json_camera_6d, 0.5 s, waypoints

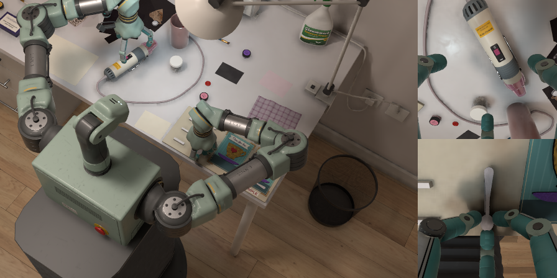R -31 42 1850, -8 47 88, 48 79 -38, 16, tips 0 -17 147, 14 8 146, -14 8 146. L -264 -314 1890, -7 47 88, -68 -67 30, 105, tips 0 61 147, 53 -30 147, -53 -30 146. Base. Camera 1678, 8 -47 -88
{"right": {"position": [-0.031, 0.042, 1.850], "rotation": [0.876, -0.390, 0.284, 0.476, 0.792, -0.382], "gripper": 0.016, "thumb": [0.000, -0.017, 0.147], "index": [0.014, 0.008, 0.146], "middle": [-0.014, 0.008, 0.146]}, "left": {"position": [-0.264, -0.314, 1.890], "rotation": [-0.727, 0.579, -0.369, -0.683, -0.668, 0.297], "gripper": 0.105, "thumb": [0.000, 0.061, 0.147], "index": [0.053, -0.030, 0.147], "middle": [-0.053, -0.030, 0.146]}, "base": [0.000, 0.000, 0.000]}

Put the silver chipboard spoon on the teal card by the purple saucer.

{"right": {"position": [-0.029, 0.033, 1.833], "rotation": [0.876, -0.390, 0.284, 0.476, 0.792, -0.382], "gripper": 0.001, "thumb": [0.000, -0.014, 0.146], "index": [0.010, 0.006, 0.144], "middle": [-0.010, 0.006, 0.144]}, "left": {"position": [-0.264, -0.314, 1.890], "rotation": [-0.727, 0.579, -0.369, -0.683, -0.667, 0.297], "gripper": 0.105, "thumb": [0.000, 0.061, 0.147], "index": [0.052, -0.030, 0.147], "middle": [-0.052, -0.030, 0.146]}, "base": [0.000, 0.000, 0.000]}
